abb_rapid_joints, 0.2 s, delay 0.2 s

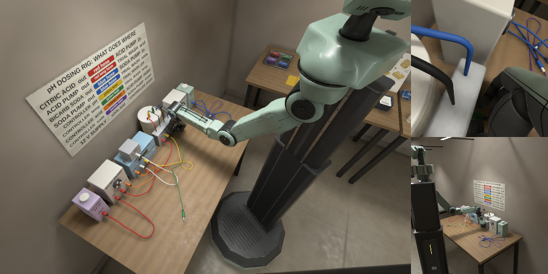R joints 71 29 58 -12 -77 96, 269 -609 904, 46 -5 -88, -85 -32 -43, 12, tips 22 34 129, 23 78 131, 8 52 89, -13 48 79. Torso joints 830. Base. Camera 629 222 1976, -37 -50 -78, -82 57 3
MoveAbsJ [71.4,29.1,58.3,-12.1,-77.3,95.9], vmax, fine, tool0;
g_MoveTo 11.7;
Set_thumb [22.2,34.5,128.9];
Set_index [23.5,78.1,130.9];
Set_middle [7.9,52.4,89.3];
Set_ring [-13.2,48.3,79.3];
Set_torso [830.3];
Set_base [0.0,0.0,0.0];

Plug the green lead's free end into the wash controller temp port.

MoveAbsJ [73.0,23.9,71.4,-11.5,-84.6,91.8], vmax, fine, tool0;
g_MoveTo 11.8;
Set_thumb [22.1,34.0,129.0];
Set_index [23.5,78.0,131.0];
Set_middle [7.9,52.5,89.1];
Set_ring [-13.2,48.0,79.2];
Set_base [0.1,0.0,0.0];
